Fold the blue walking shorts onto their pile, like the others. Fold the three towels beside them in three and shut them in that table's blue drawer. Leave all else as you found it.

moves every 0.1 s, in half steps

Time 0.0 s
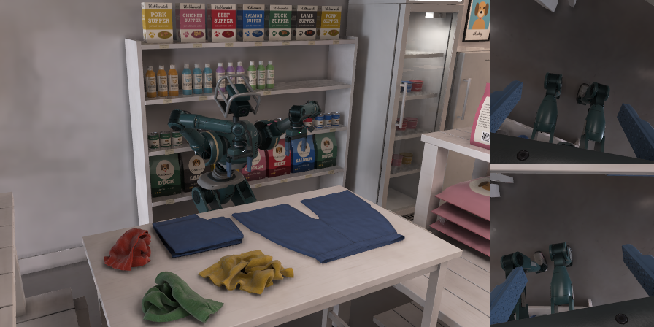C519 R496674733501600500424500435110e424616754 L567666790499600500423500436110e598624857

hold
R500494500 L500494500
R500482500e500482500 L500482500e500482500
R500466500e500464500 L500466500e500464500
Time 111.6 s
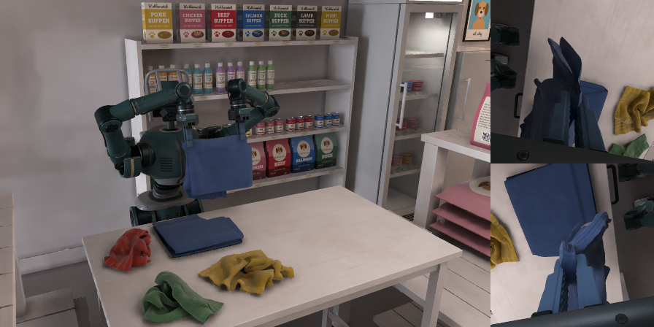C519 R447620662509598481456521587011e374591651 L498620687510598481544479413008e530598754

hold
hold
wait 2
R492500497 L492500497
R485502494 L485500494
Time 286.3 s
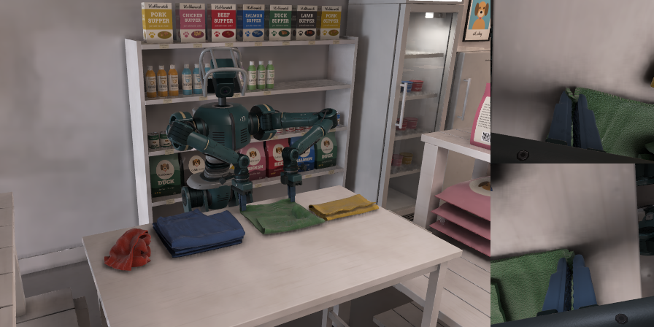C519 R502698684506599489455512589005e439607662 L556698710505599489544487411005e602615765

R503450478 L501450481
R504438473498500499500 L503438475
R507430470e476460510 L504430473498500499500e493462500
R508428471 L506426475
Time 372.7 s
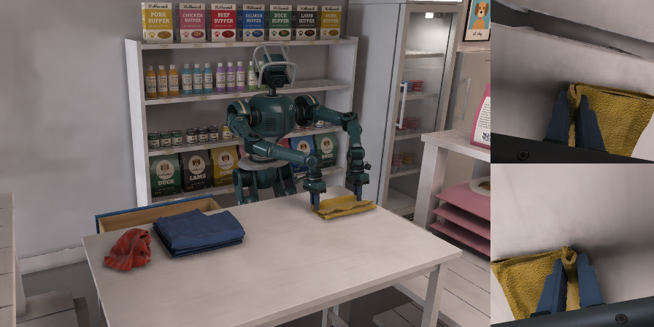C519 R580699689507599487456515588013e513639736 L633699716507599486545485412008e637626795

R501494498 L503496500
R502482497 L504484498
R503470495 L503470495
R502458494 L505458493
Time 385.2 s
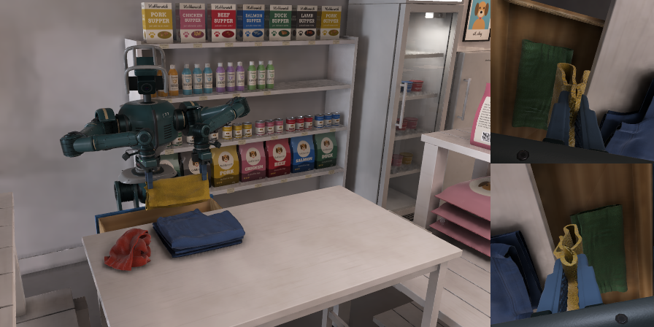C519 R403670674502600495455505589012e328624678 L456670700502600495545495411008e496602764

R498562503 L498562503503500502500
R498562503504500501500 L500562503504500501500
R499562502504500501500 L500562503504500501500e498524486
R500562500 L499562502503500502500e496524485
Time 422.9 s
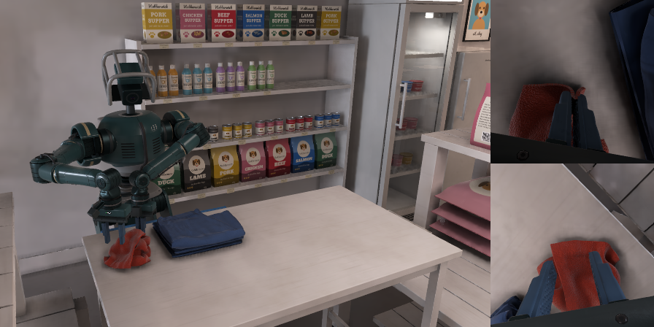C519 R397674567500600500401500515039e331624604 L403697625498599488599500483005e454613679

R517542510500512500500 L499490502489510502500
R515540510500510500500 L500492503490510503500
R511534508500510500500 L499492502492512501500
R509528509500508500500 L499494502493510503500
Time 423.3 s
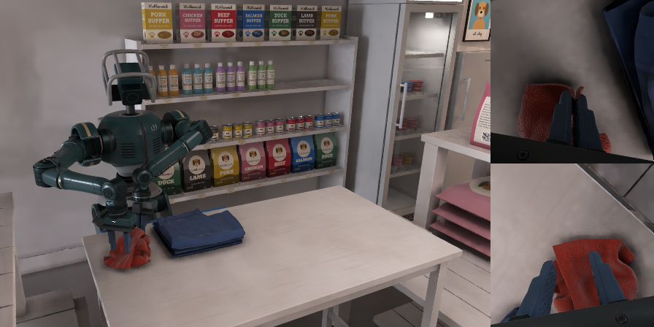C519 R400683569500600500403500523039e333628604 L403695625495598480597500476005e457610680

R505520506500506500500 L500496500494506501500
R504510505
hold
R500500500
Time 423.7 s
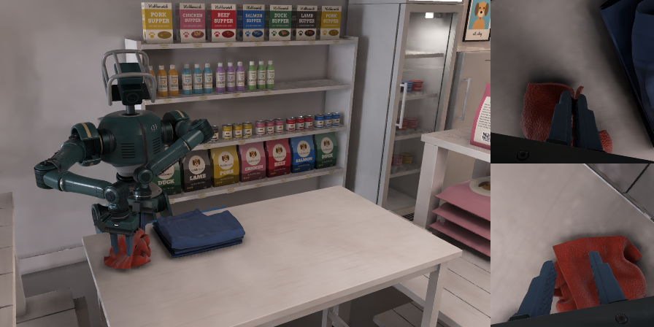C519 R401685570500600500403500526039e334629604 L403694625494597478596500474005e458610681

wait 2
R500504500
R499508502
R498512503
R497516505500502500500
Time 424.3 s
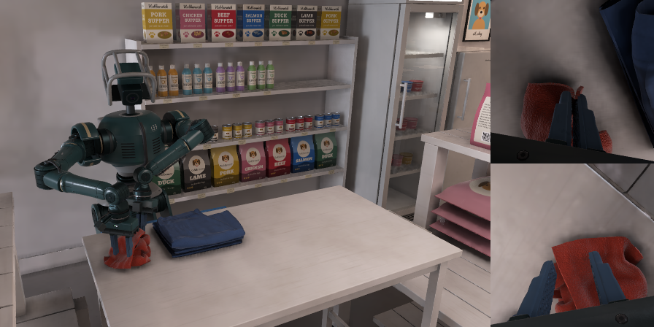C519 R401687571500600500403500526039e333630604 L403694625494597478596500474005e458610681

R497520505
R496522502500502500500
R497522500500502500500
R497524500500502500500
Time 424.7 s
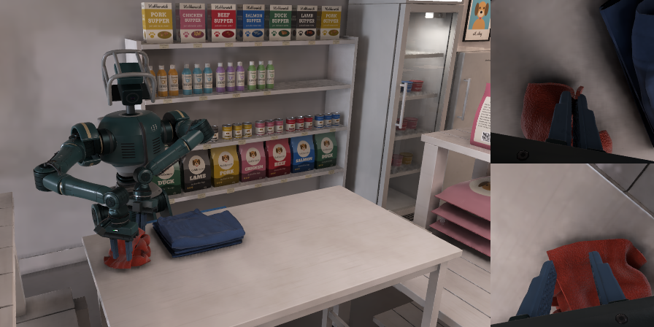C519 R400691571500600500404500527039e332632604 L403694625494597478596500474005e458610681

R498524499500502500500
R498524499
R500522500
R500522500
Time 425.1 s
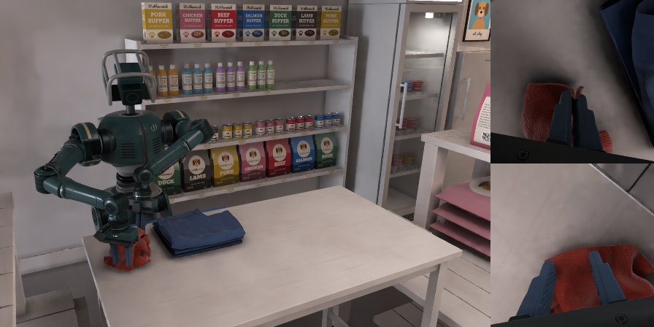C519 R400696571500600500404500528039e333634605 L403694625494597478596500474005e458610681

R501520498
R501518496
R501514496
R500510497
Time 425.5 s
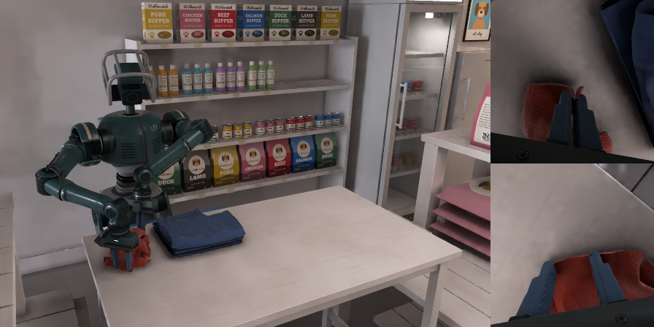C519 R400700570500600500404500528039e333635605 L403694625494597478596500474005e458610681

R498506499
hold
hold
R498504499
R498506499
hold
L500500500
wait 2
R498504499500500500497
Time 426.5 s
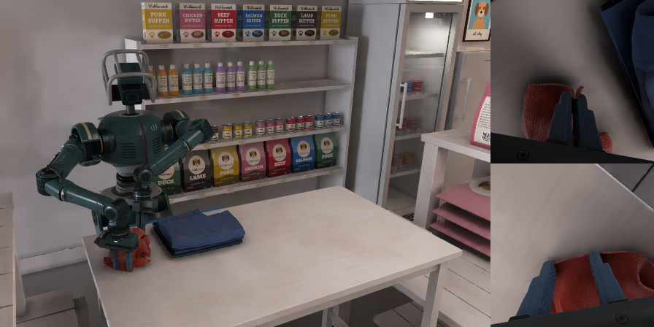C519 R400700570500600500404500528039e333636605 L403694625494597478596500474005e458610681

hold
hold
hold
R500504500499500502496
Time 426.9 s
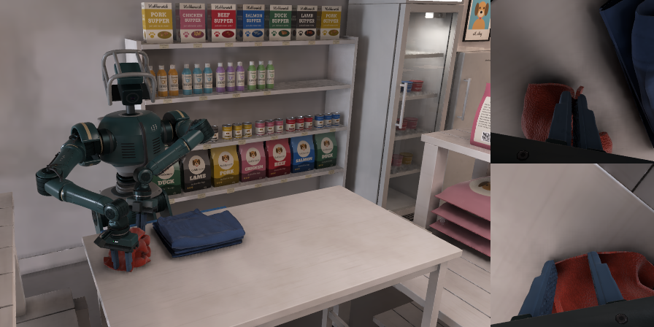C519 R400700570500600500404500528033e333636605 L403694625494597478596500474005e458610681

hold
R500504500500500500497
hold
hold
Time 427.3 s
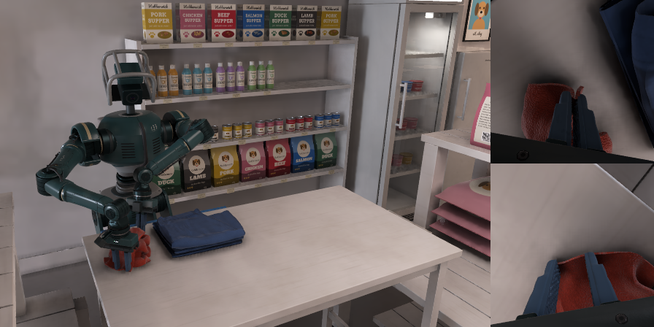C519 R400700570500600500404500528030e334635605 L403694625494597478596500474005e458610681

R500506500500500500497
hold
R500504500500500500497
hold
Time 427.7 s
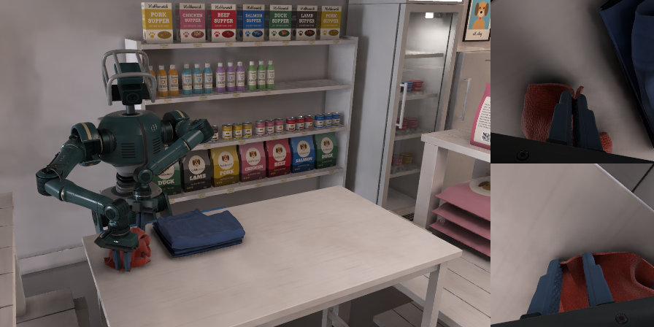C519 R400700570500600500404500528025e334635605 L403694625494597478596500474005e458610681

R498504499500500500495
hold
hold
hold
R499506502500500500496
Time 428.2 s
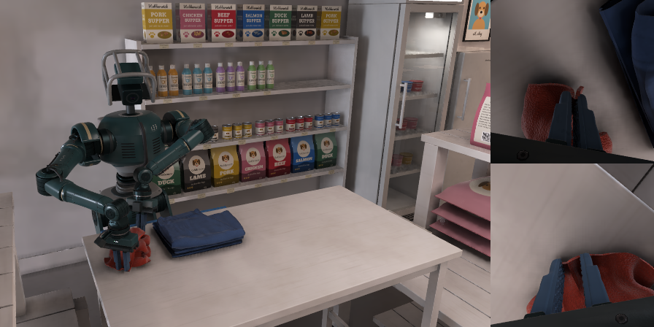C519 R400700570500600500404500528017e334635605 L403694625494597478596500474005e458610681

hold
hold
R500504500500500500496
hold
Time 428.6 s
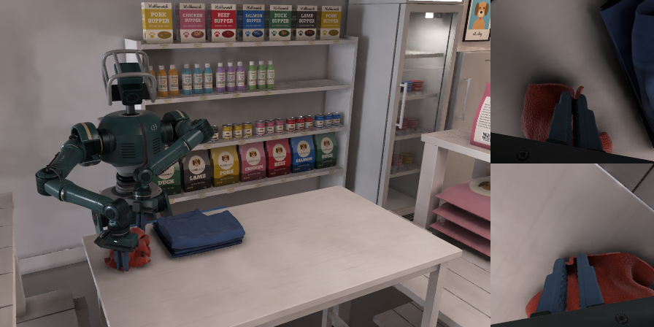C519 R400700570500600500404500528013e333635605 L403694625494597478596500474005e458610681

R500504500500500500494
R500506500502500501494
hold
hold
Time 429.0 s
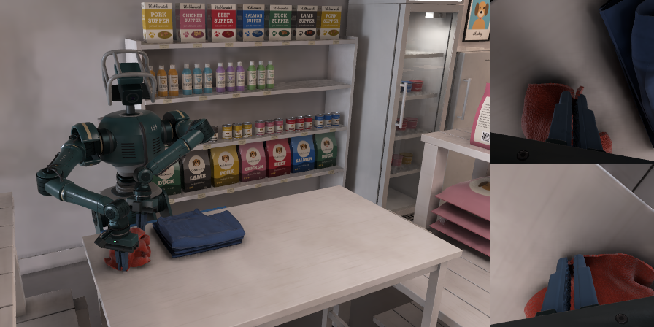C519 R400700570500600500404500527006e334636605 L403694625494597478596500474005e458610681

hold
R497504500
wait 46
R497496500500498500500 L500496500500498500500
R496486499499496502500 L502490501500496500500
R495470497500492500490 L504482501500492500500
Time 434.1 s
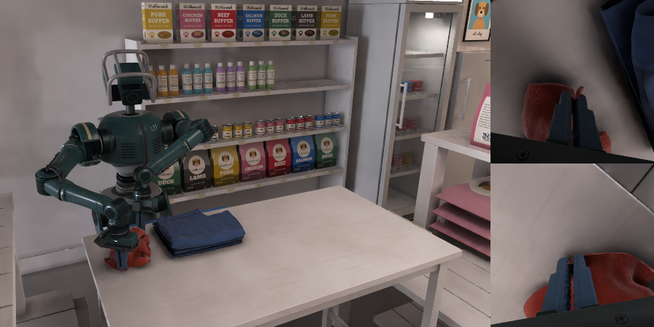C519 R399699570500600500403500526006e333635605 L403693625494597478597500475005e458609681

R497456498500488500500 L504476501500488500500
R495446497500484500500 L506468502500486500500
R494440498500482500500 L505460503500486500500
R494438498500486500500 L505456503500488500500
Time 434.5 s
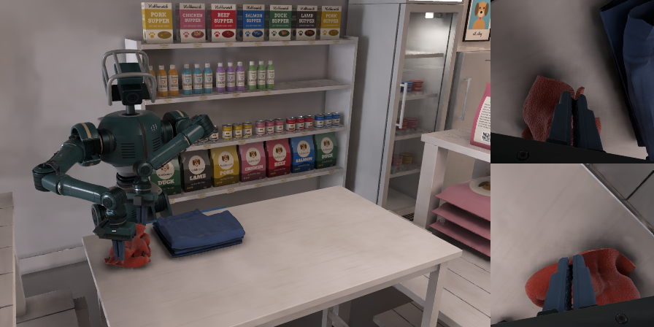C519 R398688570500600500401500516004e331631604 L404687626497597477599500484005e459605683

R495436497500492500500 L505454503502492501500
R495436497500498500500 L505448503502498501500
R494438498500502500500 L505444503500502500500
R493440503500504500500 L504440505500504500500
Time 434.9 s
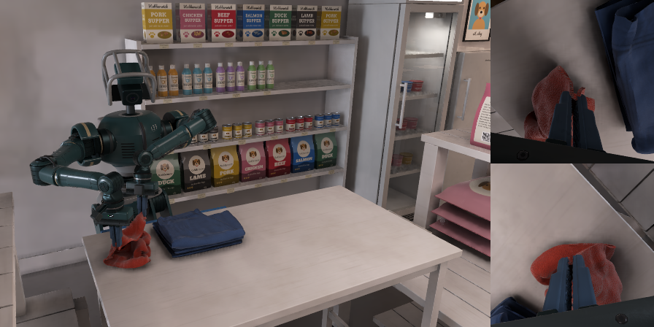C519 R397675569500600500401500513004e330625604 L405676627497597478599500486005e461599685

R493438503500504500500 L504438505500504500500
R493438503500504500500 L504436505500504500500e503466520
R493438503500506500500 L503434507500504500500
R493438503500506500500e498468503 L503432507500504500500
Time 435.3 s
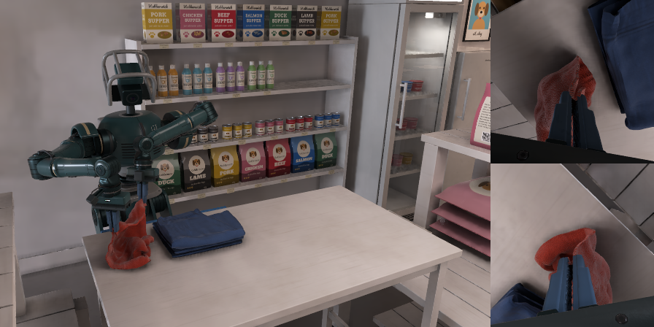C519 R396662570500600500401500517004e330620605 L406663628496597478599500483005e462593689

R493438503500504500500 L504432505500504500500
R494438505500504500500 L505436506500506500500
R494438505500506500500 L505438506500506497500
R494438505500508497500 L507438505498506496500
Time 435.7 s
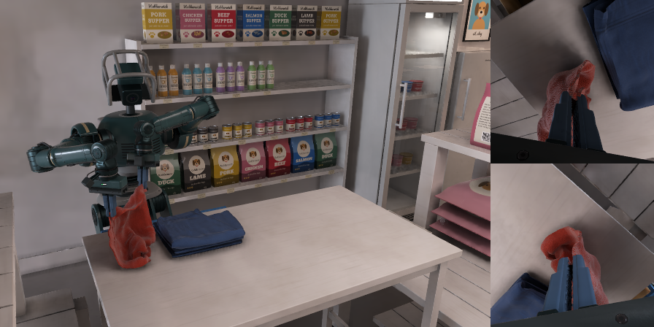C519 R394649571501600500402501521004e330614605 L407649629496597478598499479005e463587693

R495438507499506494500 L507438505496506495500
R495438507499506494500e491464509 L505438506495508497500
R493438507499508494500e494458508 L507438507495508497500
R494438508499508494500e493460510 L508438506496508495500
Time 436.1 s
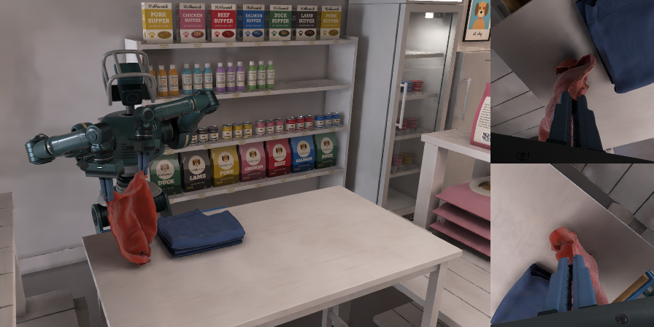C519 R393636573504600499403504525004e328607607 L408636631498597474597496474005e463582697

R494438508499508494500e491460513 L508438506496508495500
R493440510499508494500e493458513 L508438506496508495500
R493438510499508494500e494458515 L511438508496506495500
R495440511498508496500e496460517 L511438508496506495500
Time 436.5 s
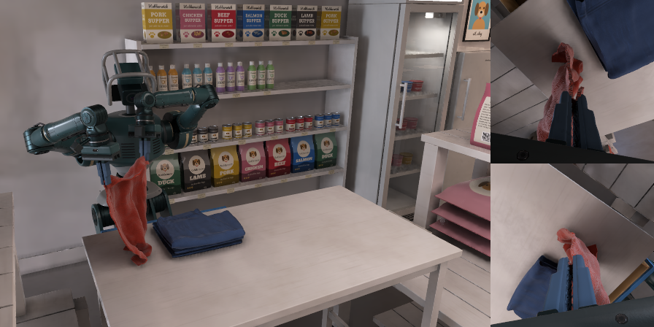C519 R392623575508600498405509531004e327599610 L410623632500596472595491469004e462577701

R493440513498508496500e494458518 L513440509496508495500
R495440514497510493500e490466517 L513440509496510495500
R494440515497510490500e493470513 L515442510495512494500
R497442518497510490500e492472514 L516442512494512491500
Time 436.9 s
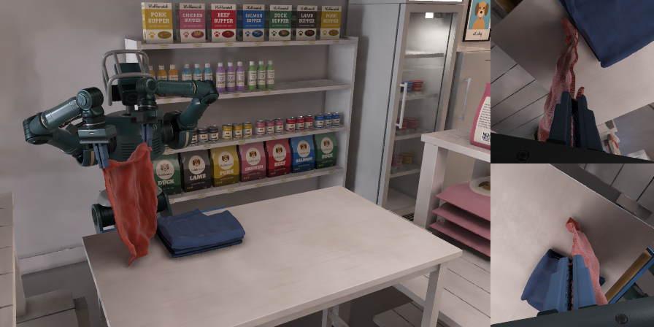C519 R391610578513599495408514537004e326591613 L413610634501595469592487463004e462574705

R499442519496512492500e493464520 L521442512494512491500
R499442522496512492500e495466521 L522442513496510492500
R501444523496512492500e496472517 L522444513495510494500
R501450523497510493500e498478513 L521448512495510494500
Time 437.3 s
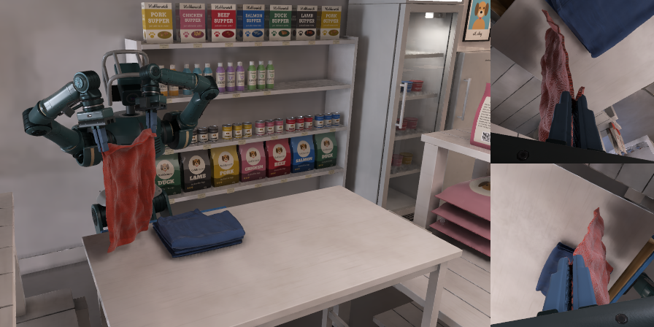C519 R390598582518598491412520543004e324585617 L417598637504593465588480457004e462570709

R500456520497508493500e498476516 L519456511496510495500
R500466514499506494500e496478517 L515468510496508495500
R500476510498506496500e495482514 L510478507498504496500
Re497490508 L505488503500502497500
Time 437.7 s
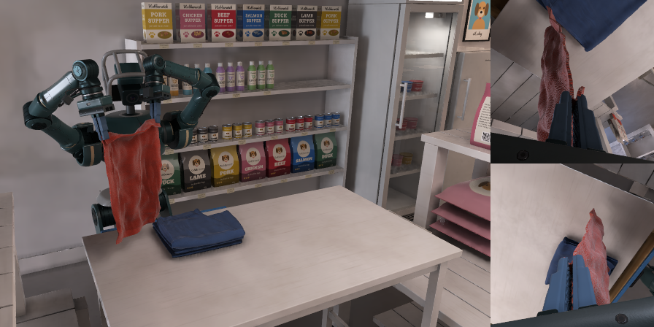C519 R390590585521597488415524548004e324580620 L420591639505592462585476453005e463568712

R502498501
L501500498
hold
hold
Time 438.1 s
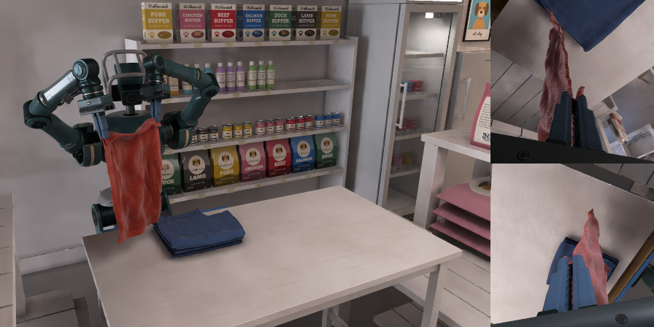C519 R391590586521597488415524548004e324580620 L421590639505592462585476452005e463568712

hold
hold
hold
hold
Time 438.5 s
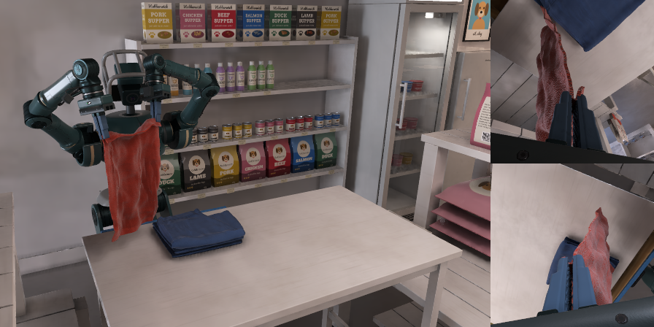C519 R391590586521597488415524548004e324580620 L421590639505592462585476453005e463568712

hold
hold
hold
hold
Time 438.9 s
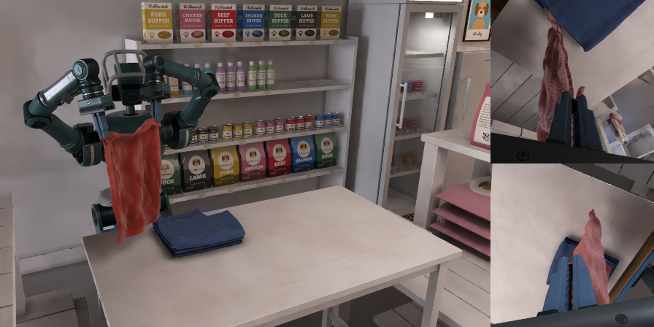C519 R391590586521597488415524548004e324580620 L421590639505592462585476453005e463568712

hold
hold
hold
hold
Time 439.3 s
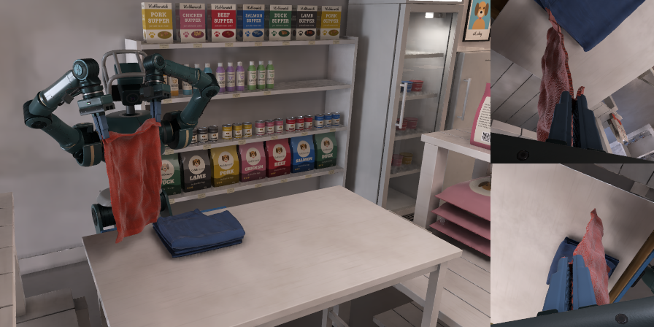C519 R391590586521597488415524548004e324580620 L421590639505592462585476453005e463568712

hold
hold
hold
hold
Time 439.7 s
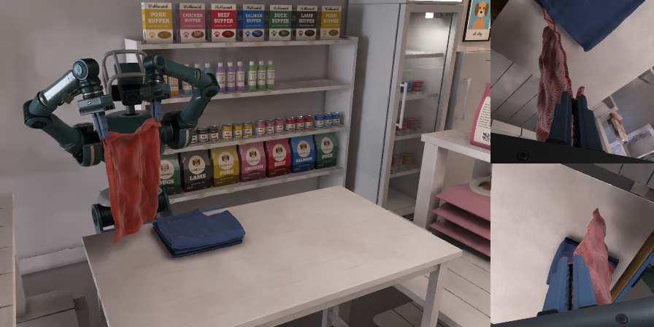C519 R391590586521597488415524548004e324580620 L421590639505592462585476453005e463568712

hold
hold
hold
hold
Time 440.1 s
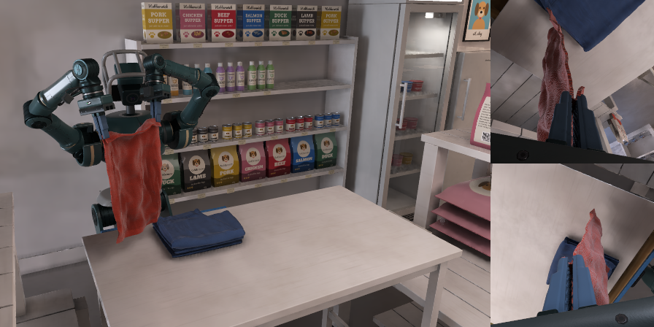C519 R391590586521597488415524548004e324580620 L421590639505592462585476453005e463568712

hold
hold
hold
hold
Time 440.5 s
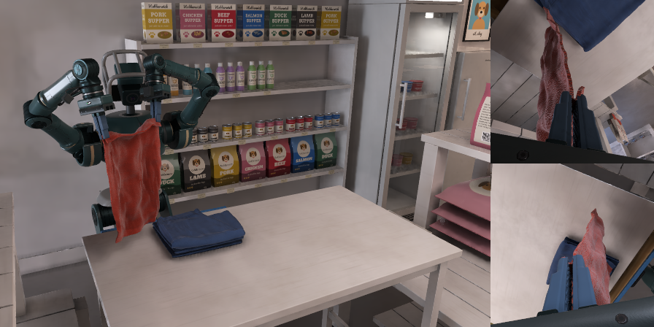C519 R391590586521597488415524548004e324580620 L421590639505592462585476453005e463568712

hold
hold
hold
hold
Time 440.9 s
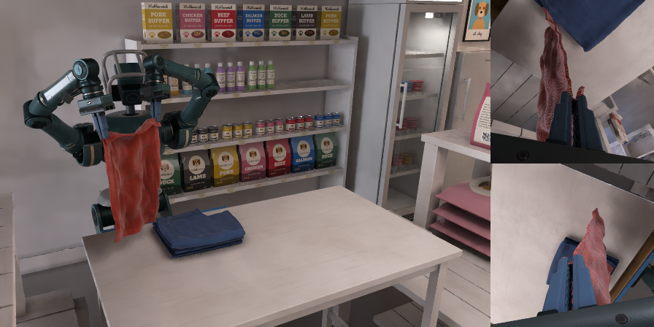C519 R391590586521597488415524548004e324580620 L421590639505592462585476453005e463568712

hold
hold
hold
hold
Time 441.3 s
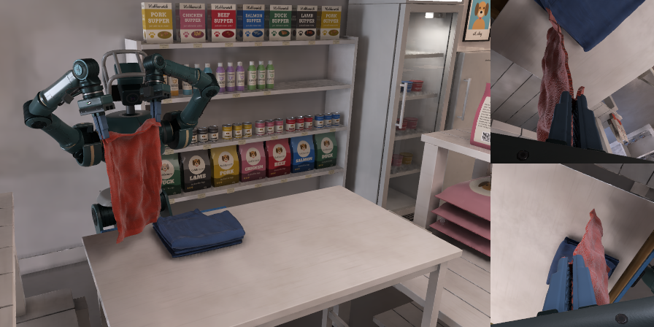C519 R391590586521597488415524548004e324580620 L421590639505592462585476453005e463568712

hold
hold
hold
hold
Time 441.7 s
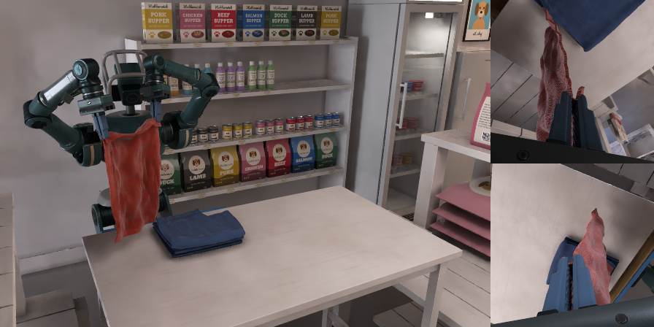C519 R391590586521597488415524548004e324580620 L421590639505592462585476453005e463568712

hold
R501494506501502498500 L508494503501504498500
R505488513500506497500 L515488506502506497500
R508480523498510496500 L527480510502508494500
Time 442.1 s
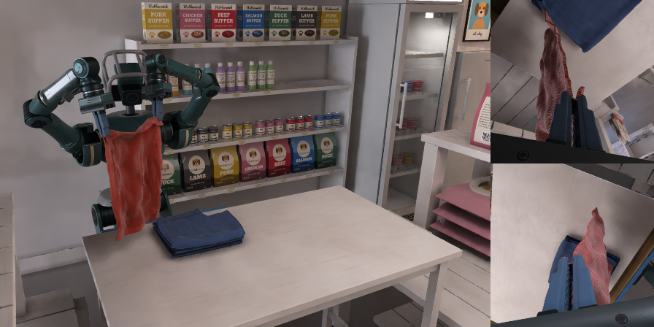C519 R391589587521597487417525550004e324579621 L423589639505593463583475450005e463568713

R512474531498514496500 L537476514504510491500
R515472538498516496500 L545472520505514489500
R519474543496518495500 L551472522507516487500
R523480546496520495500 L556478525507516487500
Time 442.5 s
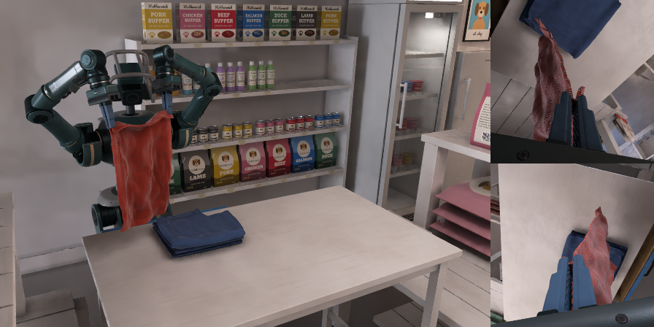C519 R395583595523596482424529559004e324576623 L432583643509593465575471441005e465568715

R525486547496520495500 L556488525508514489500
R528494547500516497500 L557496526508512489500e515494530
R531498546501514498500 L557500523508510489500e513492534
R533500546500514500500 L556498525509510491500e513494534
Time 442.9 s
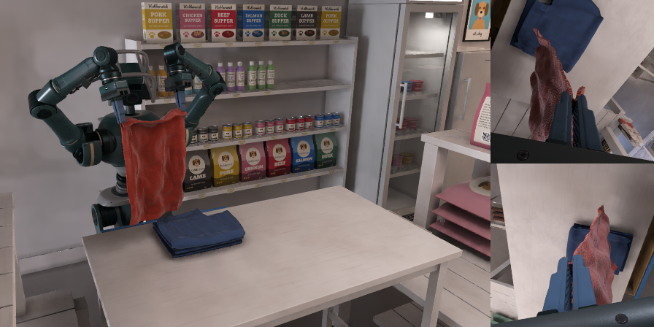C519 R401582605522595478432531567004e327572626 L444582648514594469568468433005e469568721

R535500547500514500500 L557500526509510491500e514496535
R537500548500514500500 L558500529507510493500e516498533
R538500547500514500500 L556500528507510493500e519504528
R537500544500512500500 L553498526507510493500e515502528
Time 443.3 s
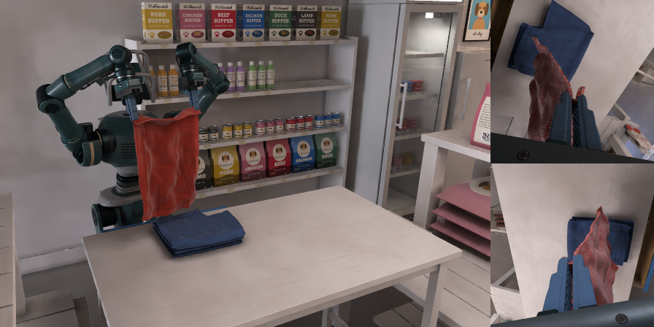C519 R409582615519595476439531573004e333568630 L456582654516595473561469427005e473567727

R535500537501510498500 L547500524507508493500e507496527
R526498529501508498500 L535500520505506493500e505498521
R518498520500506500500 L523500512503504495500e505502513
R509500511 L511500505
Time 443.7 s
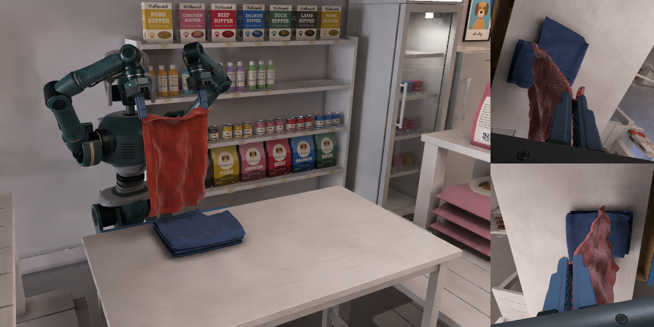C519 R414582621518595475443531576004e338566633 L463582657519595475557469424005e474567732

hold
L500500500
hold
hold
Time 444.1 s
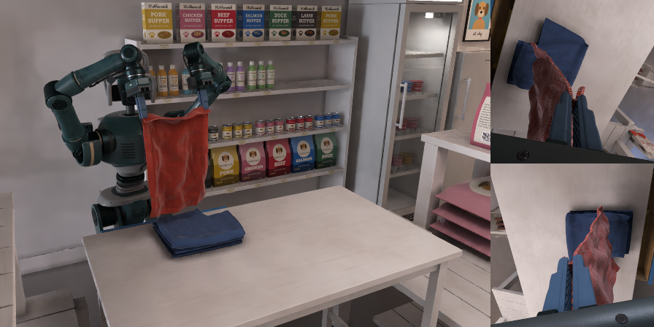C519 R414582621518595475443531576004e338566633 L463582657519595475557469424005e474567732

hold
B500502500
B500504499
B500507499
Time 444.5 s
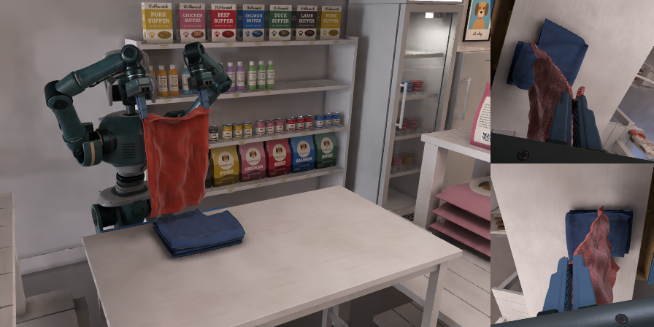C519 R415582621518595475443531576004e339566633 L464582657519595475557469424005e475567732

B501510498
B501513498
B501515497
B501517497
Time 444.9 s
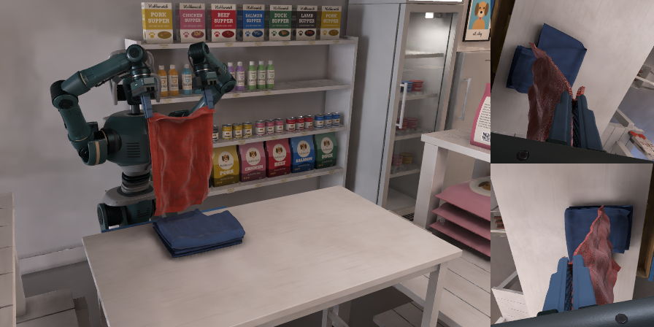C519 R419582624518595475444531577004e342566636 L468582660519595475556469423005e479567734

B502519497
B502522497
B502524496
B502526495
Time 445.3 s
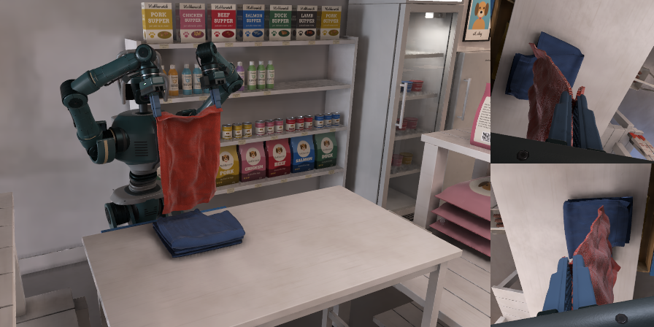C519 R426582628518595475444531577004e349566641 L476582664518595475556469423005e487567738

B503528495
L500500500500502500500 B503530495
B503532494
B503534494
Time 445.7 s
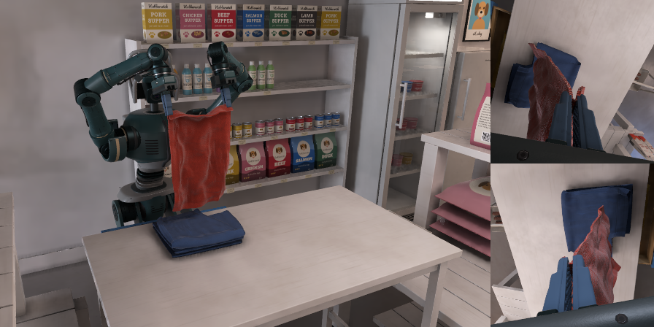C519 R436582634517595475446531578004e358566648 L486582669518595475554469422005e498567743

B503535494
B503537494
B503538493
B503539493
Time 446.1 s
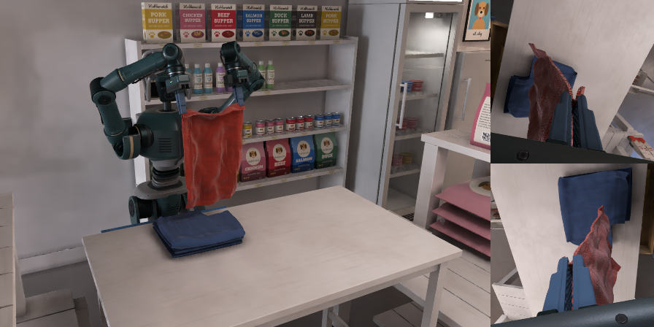C519 R447582641517595474447531579004e370566656 L498582675517595474552469421005e511567748

B503539493
B504540493
B504541493
B504542493
